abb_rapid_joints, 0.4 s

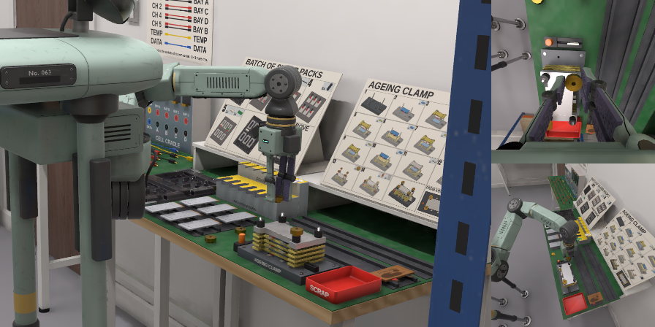R joints -61 112 74 115 63 94 -149, 630 -14 940, -1 0 -100, 100 1 -1, 24. Torso joints 583. Base. Camera -547 -1298 1424, 63 74 -23, 77 -64 4
MoveAbsJ [-61.4,112.2,74.2,115.2,62.9,94.0,-148.5], vmax, fine, tool0;
g_MoveTo 24.4;
Set_torso [583.0];
Set_base [0.0,0.0,0.0];

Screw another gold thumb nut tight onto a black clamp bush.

MoveAbsJ [-59.5,113.0,76.9,115.8,63.5,90.8,-161.3], vmax, fine, tool0;
g_MoveTo 18.8;
Set_base [-0.2,0.2,0.0];
